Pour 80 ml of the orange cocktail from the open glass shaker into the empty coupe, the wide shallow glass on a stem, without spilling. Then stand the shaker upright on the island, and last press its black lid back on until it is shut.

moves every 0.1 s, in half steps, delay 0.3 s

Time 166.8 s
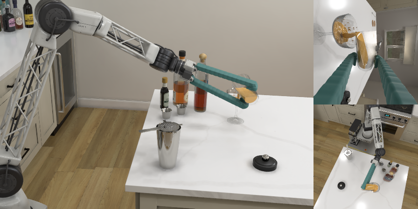C523 R604675684593531479527406480070e400585660

R499502498507500501500
R499508498520498504500
R499512498530498507500
R499516498536500509500
R500518491538500510500
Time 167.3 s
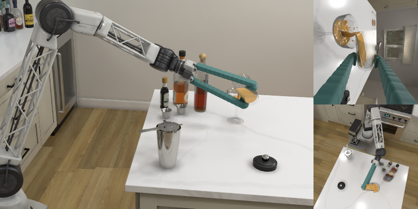C523 R604676684593531479527406479070e400586661

R502522481538502510500
R496520478537506506500
R488520479532512506500
R480520483530518505500
R475524486528520506500
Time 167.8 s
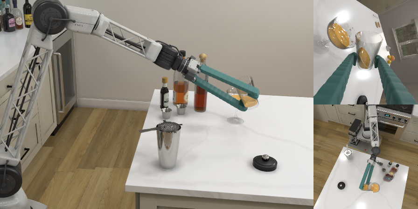C523 R604681681589544491534420450070e398584655

R472524489529522504500
R473522491528522502500
R475522495528522502500
R476522496528520502500
R477522498529520499500
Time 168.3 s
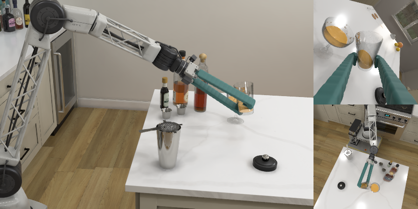C523 R599687677586550489526439425070e396583653

R476522501529520499500
R476522505528520497500
R478520509528520497500
R479518511529520495500
R480518510527520496500
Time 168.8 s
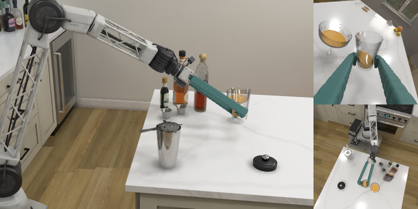C523 R593693677584553486510460409070e394583653

R484514508522518496500
R490510507518514496500
R493504504
hold
hold
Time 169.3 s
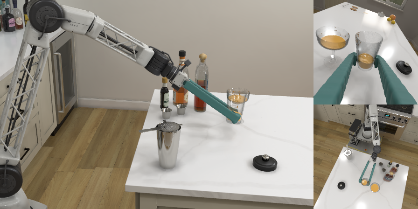C523 R588698679584553484492482402070e393583655

R500498500502500499500
hold
hold
hold
R504498480504508498500
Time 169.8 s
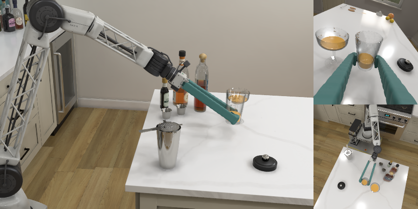C523 R588699679584552484490486401070e393583655

R509502460507516496500
R515512441513524496500
R516520434514528493500
R514534439512526492500
R509544455508520494500
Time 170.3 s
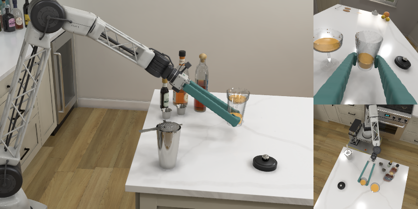C523 R589699674583552480483490402070e395583655

R505546475
R499538489500504500500
R497524499500502500500
R500516500500502500537
hold
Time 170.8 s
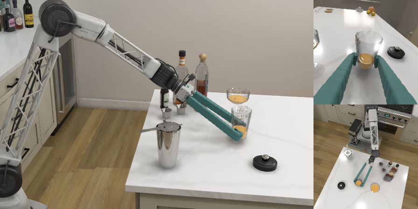C523 R592710662582550471467499406070e404586657

hold
hold
hold
R498500501
hold
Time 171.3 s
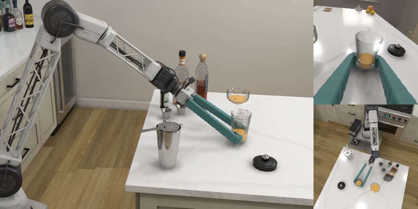C523 R592713662581550470466499406075e406587658

hold
hold
hold
hold
hold
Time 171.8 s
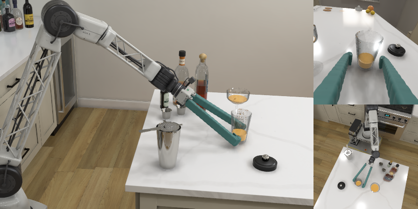C523 R592713662581550470466499406107e406588658

R500480500
R500458500
R500434500
R500422500
R499408498
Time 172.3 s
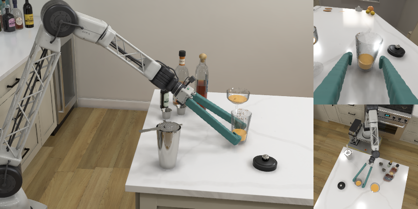C523 R592710662581550470466499406107e405587658

R499398498
R502396490
R505402478500502500500
R510428448500506500500
R517458422500508500460
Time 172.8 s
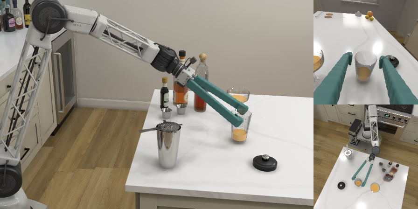C523 R592688662581550470466499406107e396583655

R518486402502510499460
R519504399502512499460
R518514397500512500500
R519520399498514501460
R518530402498514501467
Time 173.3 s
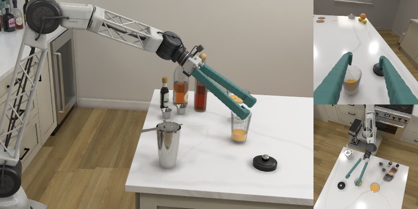C523 R596675644578552466461500408105e393582649

R519544412498512501500
R512554434500508500500
R505562462500506500500
R503560483
R500546496
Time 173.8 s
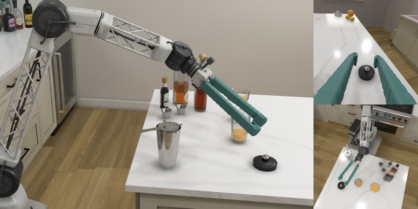C523 R601683619574553459452500412061e401584645

R497524499
hold
hold
hold
R511512495500500500486
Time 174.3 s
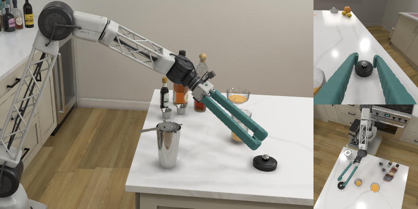C523 R602694615574553458450500413060e407587644

R521524489
R530542483
R529546481
R523546484
R513536491
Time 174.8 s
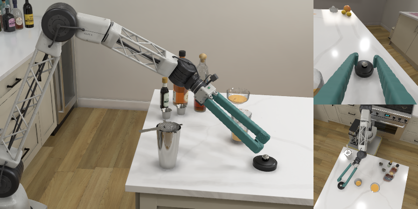C523 R605698614573553458450500413060e410588644

R507522496
R505516497
hold
hold
hold
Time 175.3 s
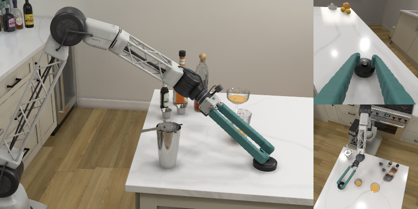C523 R609708611573553458450500413046e418591643

R498500501500500500460
R500500500500500500460
R500498500500500500460
hold
hold
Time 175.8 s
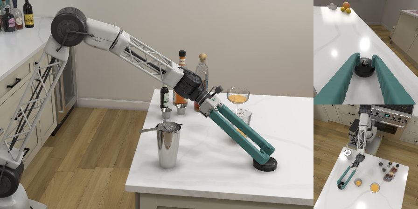C523 R609708611573553458450500413046e419592643

R500500500500500500460
R500500500500500500465
hold
hold
hold
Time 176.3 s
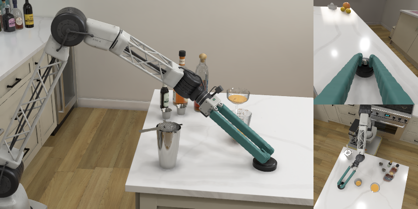C523 R609708611573553458450500413024e419592643

hold
hold
hold
hold
R498478501
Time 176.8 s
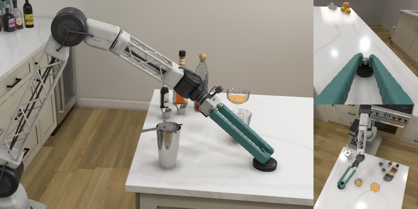C523 R609708611573553458450500413023e419592643

R498454501
R496430506
R496418515
R490406534500496500500
R484408553501494502500
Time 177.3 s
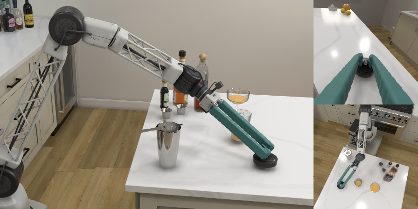C523 R609702611573553458450500413022e417591643

R478424573502492504500
R474438591503490505500
R471450599503490505500
R470454602504488504500
R470458602504488504500
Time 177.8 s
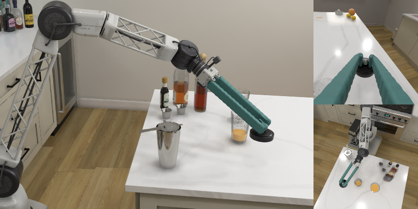C523 R605680624574555461454499411022e406586645

R471460599503488505500
R474468591504490507500
R478482578504490504500
R485504555504492503500
R491518531
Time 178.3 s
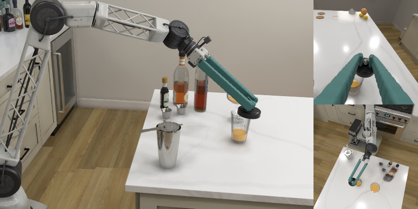C523 R598670648574559468461499408022e397583650

R496522515501498502500
R497518504501498502500
R499510498
hold
hold
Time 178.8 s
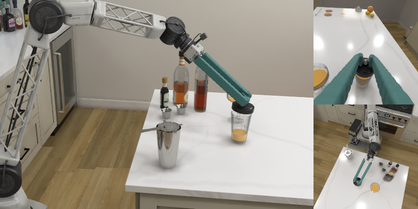C523 R594671661574561473466500406022e395583652

hold
hold
R500502500
R501506502
R501510502
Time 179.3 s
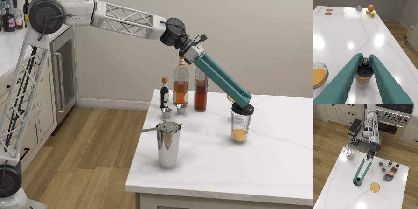C523 R594672661574562473466500406022e395583652

R499510503
R499510503
R495506503
R490504503
R489500501499500498500
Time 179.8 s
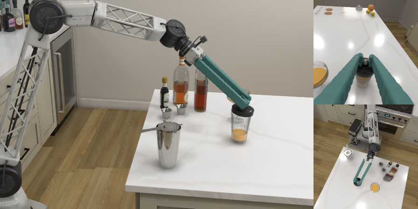C523 R594674661574561473466500406022e395583652

R492504502496500493500
R494506501495502489500
R495506503496502487500
R499506503497500490500
R501508502
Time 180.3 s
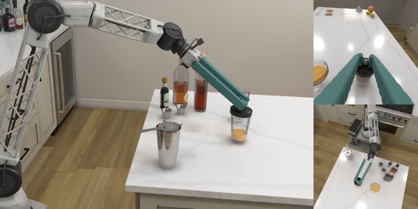C523 R593675662576558472466500406022e394582652

R502510499
R502510499
R500508500
R500512500
R500500500
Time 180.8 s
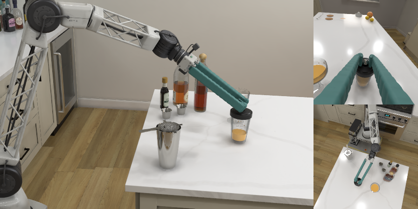C523 R593678662579553471466500406022e392582653

hold
hold
hold
hold
hold
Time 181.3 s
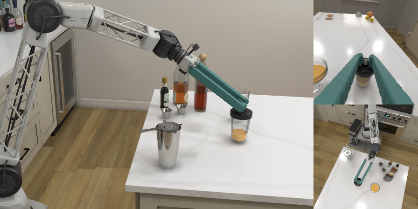C523 R593678662579554471466500406022e392582653

R500504500
R500506500
R500510500
R502514499
R502518499
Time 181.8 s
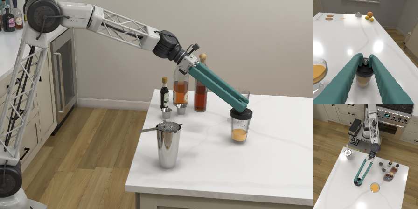C523 R593678662580553471466500406022e392582653

R502520499
R502524499
R502528499
R502532499
R504534498
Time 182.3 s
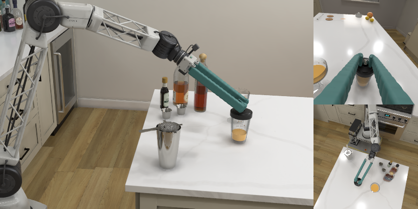C523 R592678662580553471466500406022e393582653

R504534498499500503500
hold
hold
R502518499
R502504499
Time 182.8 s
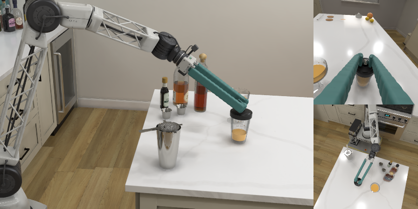C523 R592678662580552471466500406022e392582653

R502496499
R502492499
hold
R498492501
hold
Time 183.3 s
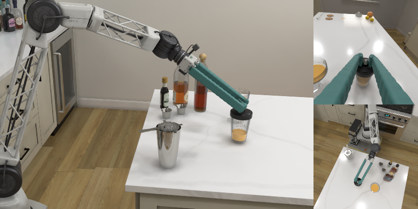C523 R593678662580553471466500406022e392582653

hold
hold
R500502500
R500506500500500500532
hold
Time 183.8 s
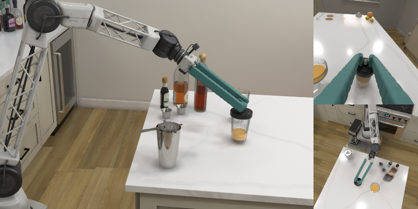C523 R593677662580553471466500406022e392582653

hold
R498502501
hold
hold
hold
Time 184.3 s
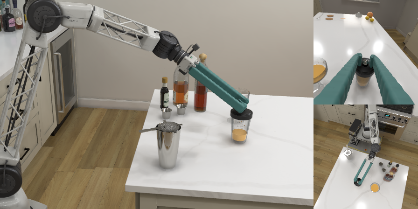C523 R593678662580553471466500406034e393582653

hold
R500496500
R496482500
R488464504
R475440508
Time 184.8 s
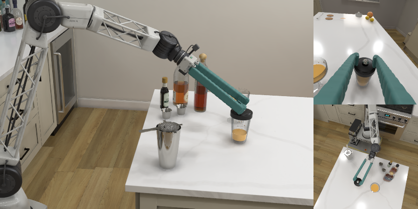C523 R593678662580553471466500406054e393582653

R464426513
R454420516
R451426518
R457440517
R469460513
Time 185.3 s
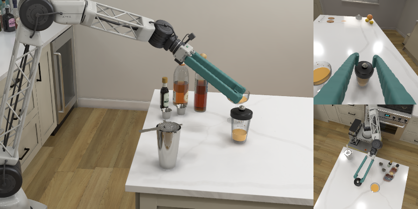C523 R587665664580553471466499406054e386580652

R483480506
hold
R500498500
hold
hold
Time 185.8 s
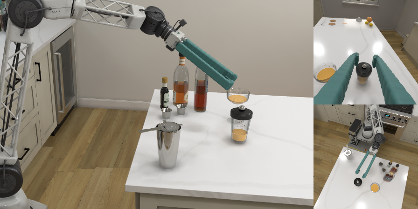C523 R578653667580553471466500406054e376577650

hold
hold
hold
hold
hold
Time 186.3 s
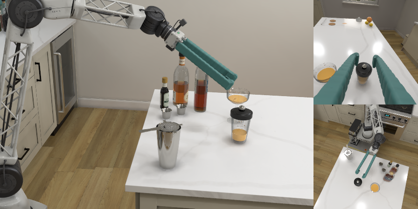C523 R578653667580553471466500406054e376577650

hold
hold
hold
hold
hold
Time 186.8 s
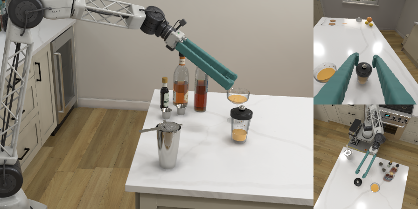C523 R578653667580553471466499406054e376577650

hold
hold
hold
hold
hold
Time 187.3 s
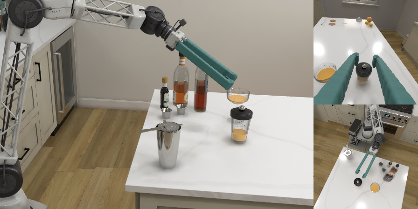C523 R578653667580553471466500406054e376577650

done
